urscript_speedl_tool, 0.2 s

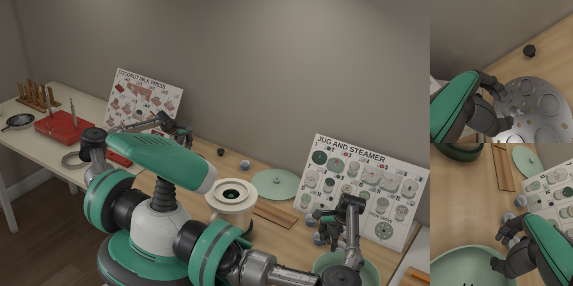R 353 1131 1150, 5 97 -22, -25 23 94, 30, tips 15 24 124, 24 70 125, 6 69 125, -10 40 66, -22 39 60. L -152 1159 1766, 1 100 0, -47 0 -88, 37, tips 15 -21 125, 24 -72 126, 6 -73 126, -10 -40 66, -21 -39 60. Base. Camera 1234, -1 54 84, 100 2 0

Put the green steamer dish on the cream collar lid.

speedl(in_tool([-0.009, -0.005, 0.011, 0.00, -0.01, 0.01]), a=5) # right
rq_move(176) # right
set_thumb([0.000, 0.000, 0.000]) # right
set_index([0.000, 0.000, 0.000]) # right
set_middle([0.000, 0.000, 0.000]) # right
set_ring([0.000, 0.000, 0.000]) # right
set_little([0.000, 0.000, 0.000]) # right
speedl(in_tool([0.000, 0.000, 0.000, 0.00, 0.00, 0.00]), a=5) # left
rq_move(158) # left
set_thumb([0.000, 0.000, 0.000]) # left
set_index([0.000, 0.000, 0.000]) # left
set_middle([0.000, 0.000, 0.000]) # left
set_ring([0.000, 0.000, 0.000]) # left
set_little([0.000, 0.000, 0.000]) # left
set_base([0.000, 0.000, 0.00])
